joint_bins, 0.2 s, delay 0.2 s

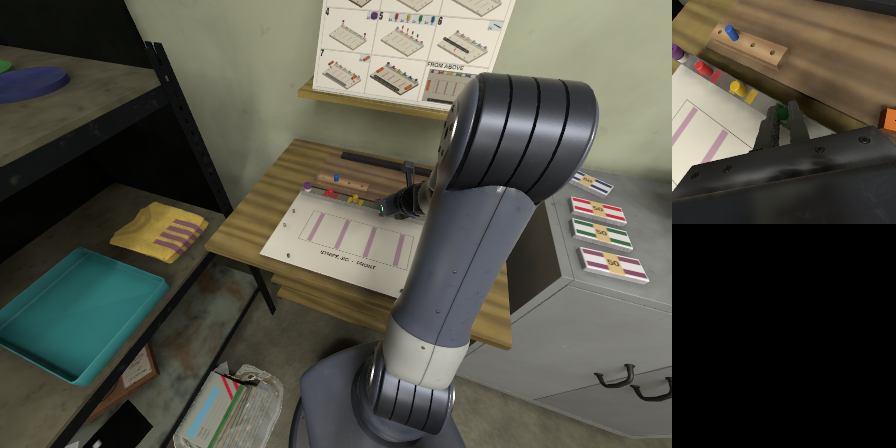R joints 32 25 111 79 28 72, 505 -155 54, 71 10 -70, 14 -99 -1, 15. Torso joints 379. Base. Camera 15 131 601, 63 -18 -76, -28 -96 0

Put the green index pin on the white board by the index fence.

128 127 128 128 128 128 61 128 128 128 128
